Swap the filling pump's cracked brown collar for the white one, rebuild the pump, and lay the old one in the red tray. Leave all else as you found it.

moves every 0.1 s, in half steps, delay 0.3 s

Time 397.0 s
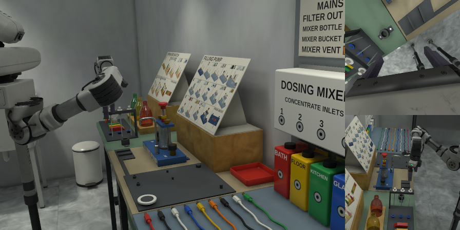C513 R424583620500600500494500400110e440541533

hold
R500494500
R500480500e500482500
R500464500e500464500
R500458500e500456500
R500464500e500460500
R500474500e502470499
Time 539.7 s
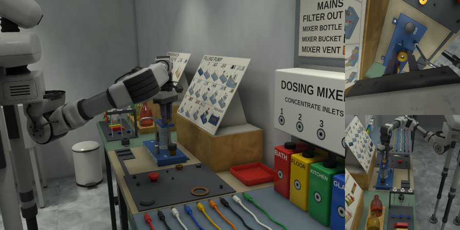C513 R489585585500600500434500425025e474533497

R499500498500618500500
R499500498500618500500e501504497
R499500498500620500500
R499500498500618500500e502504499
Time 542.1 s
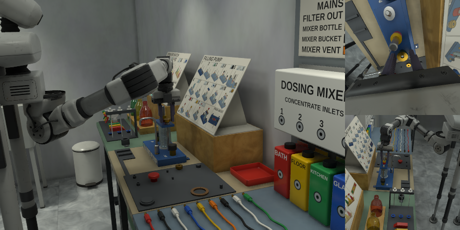C513 R489585585500600500597500524036e472530497

R500500500500382500500
R500500500500382500500
R500500500500382500500e512538504
R500500500500382500500
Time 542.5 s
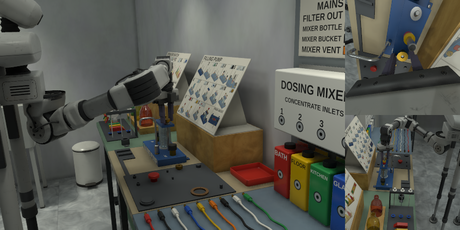C513 R489585585500600500560500580036e474535497

R500500500500382500500e503506501
R500500500500382500500
R500500500500382500500e503508501
R500502500500380500500e497494499
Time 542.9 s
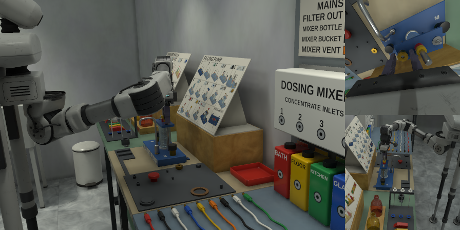C513 R489585585500600500475500597036e477543497

R500500500500382500500
R500498500500382500500e503508501
R500500500500382500500e497492499
R500500500500382500500
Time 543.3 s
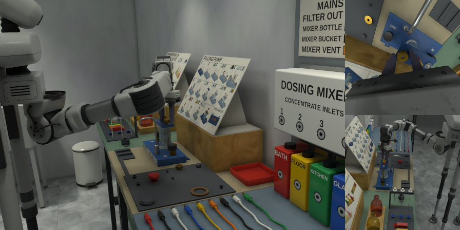C513 R489585585500600500409500542036e477542498

R500500500500382500500e499498498
R501500502500382500500e497492499
R500500500500382500500
R500500500500382500500e499500498
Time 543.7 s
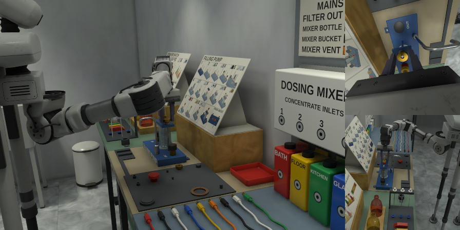C513 R489585585500600500410500456036e477543498

R500500500501382502500e499498498
R500498500500382500500
R500500500500380500500e500500500
R500502500500380500500e497492499
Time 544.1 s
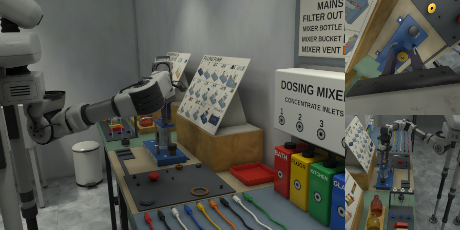C513 R489585585500600500477500403036e477543498

R500500500500382500500
R500500500500382500500
R500500500500390500464
R500500500500434500500
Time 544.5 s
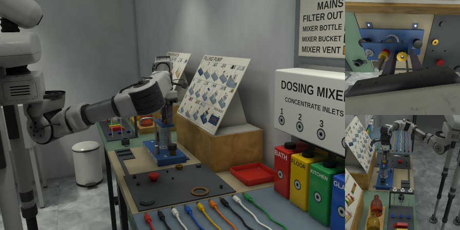C513 R489585585500600500561500421036e477542497

R500500500500486500500
R500500500499548498500
R500500500499594498500
R500500500500614500500
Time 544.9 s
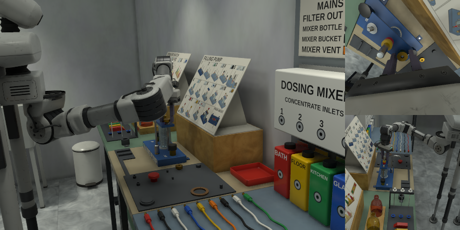C513 R489585585500600500596501471027e478548498

R500500500500618500500
R500500500500620500500
R500500500500618500500
R500500500500618500500
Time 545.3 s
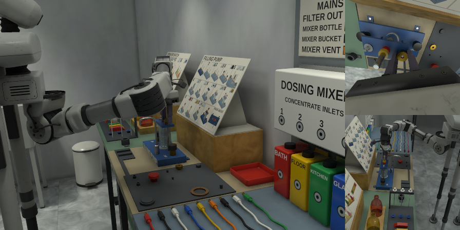C513 R489585585500600500556500417026e477544498

R500500500500618500500
R500500500500618500500e490476497
R499500498500618500500e497494497
R499500498500618500500
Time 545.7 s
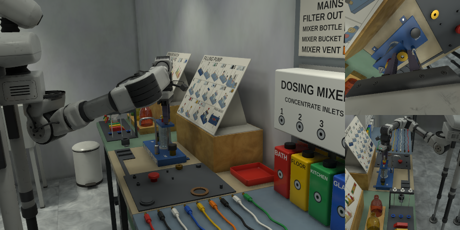C513 R489585585500600500471500404026e475537497

R499500498500618500500e499500498
R499500498500618500500
R499500498500618500500e502506499
R499500498500618500500e502504499
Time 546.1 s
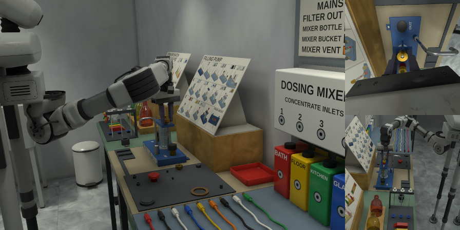C513 R489585585500600500408500461026e473533497

R499500498500618500500e502504499
R499500498500618500500e500500500
R499500498500618500500e498496501
R499500498500618500500e500502500
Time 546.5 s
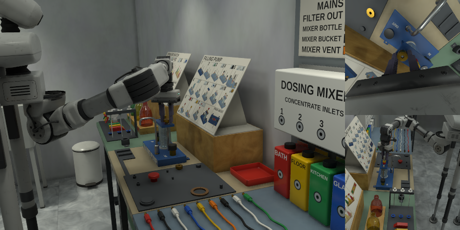C513 R489585585500600500412500547026e473533497

R499500498500618500500e498496501
R499500498500618500500e503504501
R499500498500618500500e500500500
R499500498500618500500e503508501
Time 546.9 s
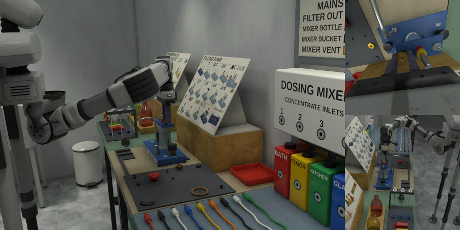C513 R489585585500600500480500598026e473533497

R499500498500618500500e500500500
R500500500500618500500
R500500500500610500510
R500500500500570500500
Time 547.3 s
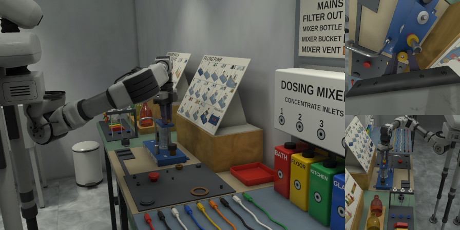C513 R489585585500600500563500578026e473534497

hold
R500500500500504500500
hold
R500500500
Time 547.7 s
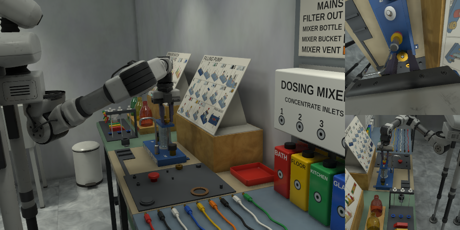C513 R489585585500600500597500525026e471528497

hold
hold
R500500500500450500500
R500500500500400500500
